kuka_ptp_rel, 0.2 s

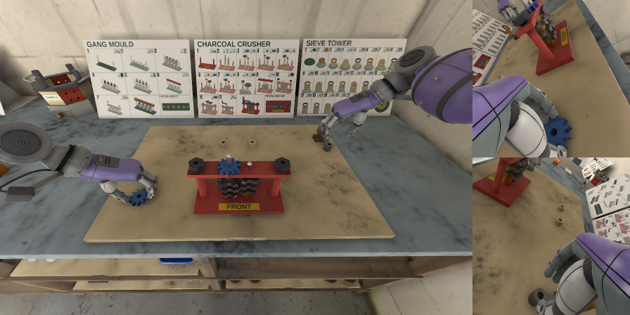R joints 120 44 -89 43 126 -84 -83, 611 -317 81, 0 -1 -100, 17 99 -1, 34, tips 15 23 124, 24 71 125, 6 72 125, -10 40 66. L joints 129 81 -111 116 112 -49 -47, 425 253 30, 1 0 -100, -35 94 -1, 39, tips 15 -19 124, 24 -74 125, 6 -74 125, -10 -40 66. Torso joints 365. Base. Head 0 45. Camera 186 0 407, 71 0 -71, 0 -100 0

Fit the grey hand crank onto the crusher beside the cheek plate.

L: PTP_REL {A1 -0.01, A2 -0.01, A3 0.03, A4 0.03, A5 -0.04, A6 0.00, A7 0.07}
L: GRIP(21.4)
L: SET_thumb({thumb_x 1.0, thumb_y -15.9, thumb_z -3.4})
L: SET_index({index_x -0.6, index_y 7.7, index_z -0.9})
L: SET_middle({middle_x -0.3, middle_y 7.5, middle_z -1.9})
L: SET_ring({ring_x 0.0, ring_y 0.0, ring_z -3.1})
